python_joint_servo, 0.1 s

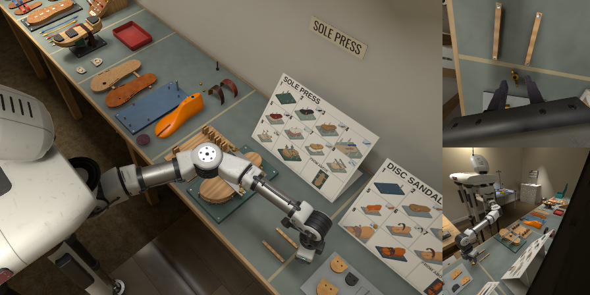R joints 19 94 99 62 -97 -84 -14, 665 -496 887, 1 0 -100, 92 40 1, 36. Torso joints 643. Base. Camera 193 -640 2043, 39 45 -80, 74 -67 -1
arm.servo_j([0.328, 1.641, 1.727, 1.091, -1.696, -1.468, -0.251])
arm.gripper.move(0.036)
torso.move(0.643)
base.move(0.000, 0.000, 0.000)

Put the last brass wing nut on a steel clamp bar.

arm.servo_j([0.327, 1.638, 1.728, 1.091, -1.694, -1.465, -0.249])
